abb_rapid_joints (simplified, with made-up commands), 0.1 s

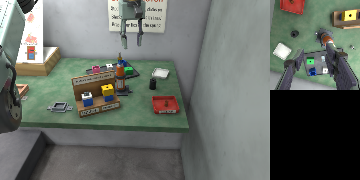R joints -49 112 83 88 -112 -97 -92, 757 15 987, -1 -1 -100, -77 64 0, 46. Torso joints 621. Base. Camera 131 -399 1290, 69 44 -58, 54 -84 1
MoveAbsJ [-49.1,111.8,83.4,88.1,-112.2,-96.9,-91.6], v10, fine, tool0;
g_MoveTo 46.4;
Set_torso [620.7];
Set_base [0.0,0.0,0.0];

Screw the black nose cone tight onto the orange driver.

MoveAbsJ [-42.9,110.7,86.9,83.2,-110.8,-95.2,-100.8], v300, fine, tool0;
Set_base [0.1,0.0,0.0];
